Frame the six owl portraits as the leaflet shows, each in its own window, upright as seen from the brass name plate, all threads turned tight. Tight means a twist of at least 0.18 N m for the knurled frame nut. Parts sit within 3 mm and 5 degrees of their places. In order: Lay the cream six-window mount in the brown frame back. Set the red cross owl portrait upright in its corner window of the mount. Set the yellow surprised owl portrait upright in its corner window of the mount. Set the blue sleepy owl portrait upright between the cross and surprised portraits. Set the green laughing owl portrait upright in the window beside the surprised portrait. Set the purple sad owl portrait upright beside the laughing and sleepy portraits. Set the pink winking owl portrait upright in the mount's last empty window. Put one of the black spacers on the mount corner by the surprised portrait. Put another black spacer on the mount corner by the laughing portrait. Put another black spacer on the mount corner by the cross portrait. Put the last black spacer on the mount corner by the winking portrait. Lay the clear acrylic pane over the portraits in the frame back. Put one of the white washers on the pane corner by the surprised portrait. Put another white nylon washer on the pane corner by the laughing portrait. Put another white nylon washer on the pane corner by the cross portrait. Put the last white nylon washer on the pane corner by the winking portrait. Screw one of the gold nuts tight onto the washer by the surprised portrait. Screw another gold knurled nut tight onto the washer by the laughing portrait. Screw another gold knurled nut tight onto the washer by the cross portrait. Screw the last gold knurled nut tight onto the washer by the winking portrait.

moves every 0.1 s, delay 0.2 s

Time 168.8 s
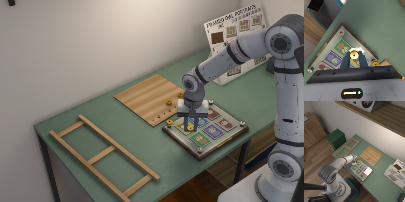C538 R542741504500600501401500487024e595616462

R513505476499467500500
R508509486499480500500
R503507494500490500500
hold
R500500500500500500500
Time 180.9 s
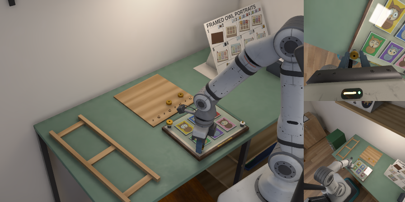C538 R549749492500600500517500599031e595616460

R500500500500438500500
R501499500501437500500
R500499500501437500500
R500500500500437500500
R500500500500438500500
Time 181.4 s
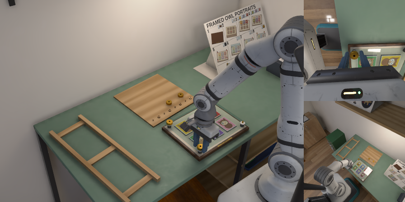C538 R549748492500600500419500558031e595616460

R500500500500438500500
R500500500500437500500
R500500500500441500482
R500500500500462500500
hold
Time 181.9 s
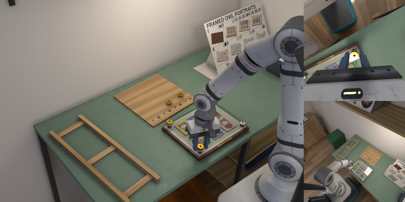C538 R548748492500600500412500452031e595616460

hold
hold
hold
R500500500500504500500
R500500500500525500500
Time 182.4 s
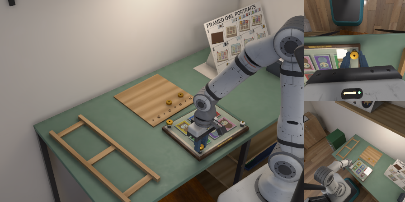C538 R549748492500600500425500434024e595616460

R500500500500548500500
R500500500500560500500
R500500500500562500500
R500500500500562500500
R500500500500562500500
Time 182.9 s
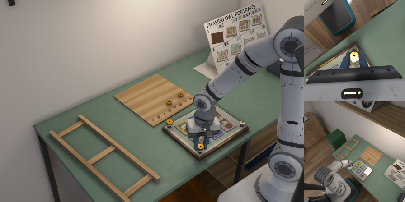C538 R549748492500600500400500506024e595616460

R500500500500563500500
R500500500500563500500
R500500500500563500500
R500500500500562500500
R500500500500562500500
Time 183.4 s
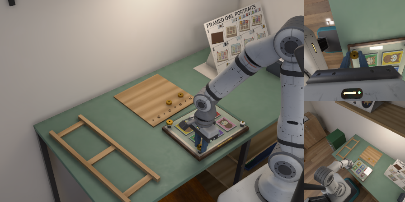C538 R549749492500600500462500593024e595616460

R499500500500563500500
R499500500500563500500
R499500500500563500500
R500500501500563500500
R500500501500563500500
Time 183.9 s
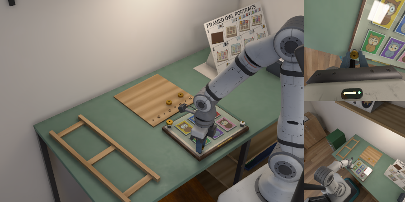C538 R549749492500600500567500575024e595616460

R500500501500562500500
R500500501500562500500
R500500501500563500500
R500500501500563500500
R500500501500563500500
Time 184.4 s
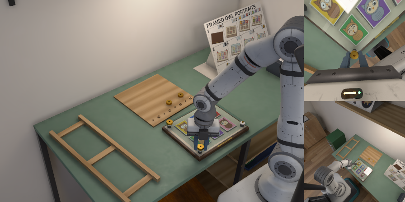C538 R549749492500600500596500472024e595616460

R500500501500563500500
R500500501500563500500
R500500501500558500510
R500500501500537500507
R500500500500515500500
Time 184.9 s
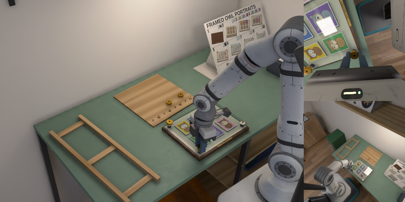C538 R548749492500600500528500404024e594616460

hold
R501500500500496500500
R501499500500475500500
R500499500500452500500
R500500500500440500500
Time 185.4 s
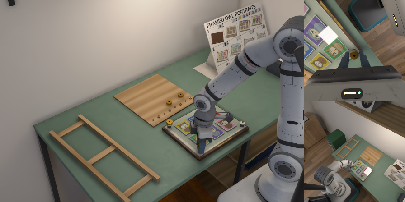C538 R549749492500600500519500402031e595616460

R500500500500438500500
R500500500500437500500
R500500500500437500500
R500500500500438500500
R500500500500438500500
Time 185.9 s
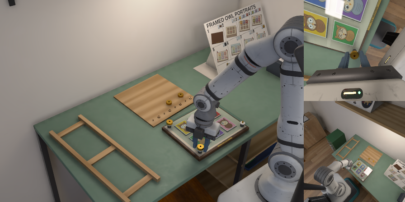C538 R549749492500600500596500473031e595616460

R500500500500437500500
R500500500500437500500
R500500500500437500500
R500500500500438500500
R500500500500438500500
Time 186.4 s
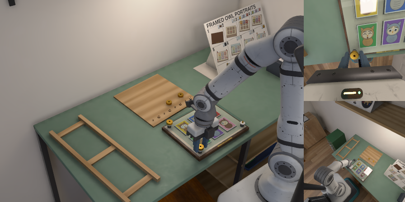C538 R549749492500600500567500575031e595616460

R500500500500437500500
R500499500500437500500
R500499500500437500500
R500500500501438500500
R500500500501438500500
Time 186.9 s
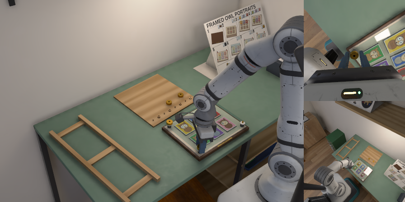C538 R548748492500600500462500592031e595616460

R500500500500437500500
R500500500500437500500
R501500500500438500500
R501500500500438500500
R500500500500437500500
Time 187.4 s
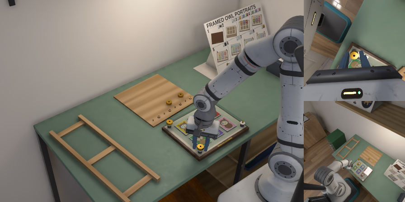C538 R549749492500600500400500506031e595616460

R500500500500441500482
R500500500500462500500
hold
R500500500500498500500
hold
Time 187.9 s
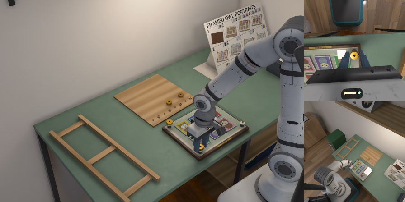C538 R549749492500600500425500434025e595616460

hold
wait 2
R500499500500525500500
R500499500500550500500
R500499500500562500500
R500499500500562500500
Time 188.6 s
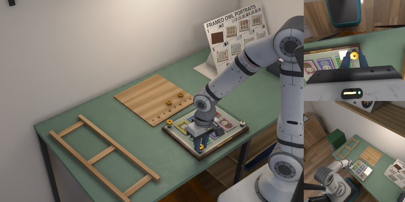C538 R549749492500600500407500462024e595616460

R500499500500562500500
R500499500500562500500
R500499500500563500500
R500499500500563500500
R500499500500563500500
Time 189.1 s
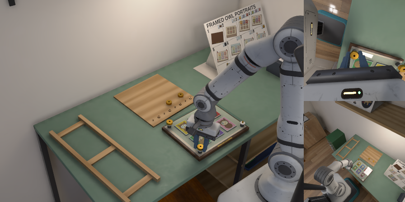C538 R549749492500600500425500567024e595616460

R500499500500563500500
R500499500500563500500
R500499500500562500500
R500499500500562500500
R500499500500563500500
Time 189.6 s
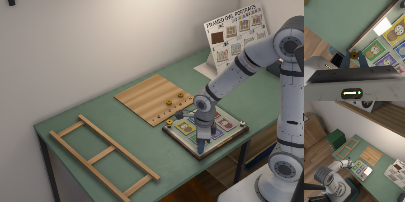C538 R549749492500600500528500596024e595616460

R500499500500563500500
R500499500500563500500
R500499500500562500500
R500499500500562500500
R500499500500563500500
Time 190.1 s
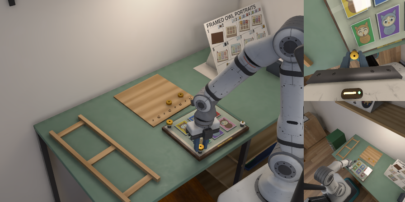C538 R549749492500600500599500517024e594616460

R500499500500563500500
R500499500500563500500
R500499500500563500500
R500499500500563500500
R500499500500558500510
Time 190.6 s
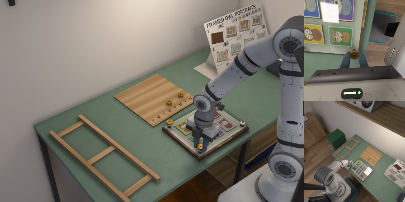C538 R549749492500600500567500425024e594616461

R500499500500537500507
R500499500500515500500
hold
R500500500500496500500
R500500500500475500500
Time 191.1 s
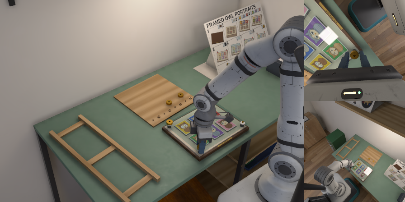C538 R549749492500600500505500400031e594616460

R500500500500452500500
R500500500500440500500
R500500500500438500500
R500500500500437500500
R500500500500437500500
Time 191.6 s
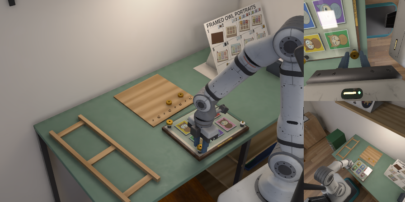C538 R549749492500600500574500433031e594616460

R500500500500437500500
R500500500500438500500
R500500500500438500500
R501500500500437500500
R501500500500437500500
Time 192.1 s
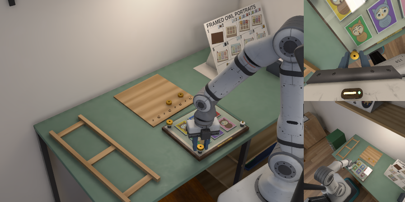C538 R548749492500600500593500538031e594616460

R500499500500438500500
R500499500500438500500
R500500500500437500500
R500500500500437500500
R500500500500437500500
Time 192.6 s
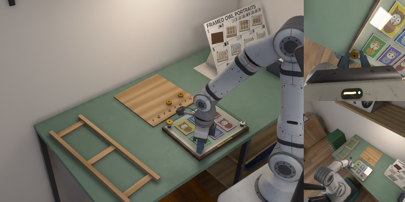C538 R549749492500600500506500600031e595616460

R500500500501438500500
R500500500501438500500
R500500500500437500500
R500500500500437500500
R500500500500438500500
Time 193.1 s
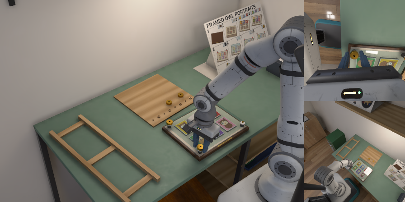C538 R549749492500600500413500549031e594616460

R500499500500438500500
R500499500500437500500
R500500500500441500482
R500500500500462500500
R500500500
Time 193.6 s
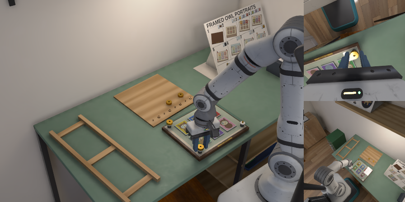C538 R549749492500600500412500452031e595616460

R500500500500498500500
R500500500500504500500
R500500500500525500500
R500500500500548500500
R500500500500560500500
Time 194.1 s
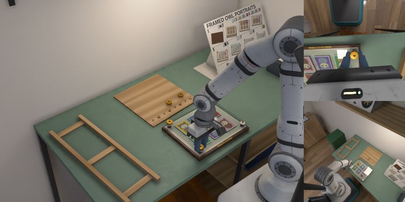C538 R549749492500600500417500444025e594616460

R500500500500562500500
R500500500500562500500
R500500500500563500500
R500500500500563500500
R500500500500563500500
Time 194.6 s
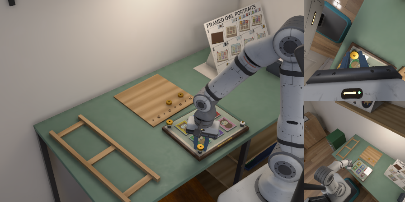C538 R549749492500600500413500549025e594616460

R500500500500562500500
R500500500500562500500
R500500500500563500500
R500500500500563500500
R499500500500563500500
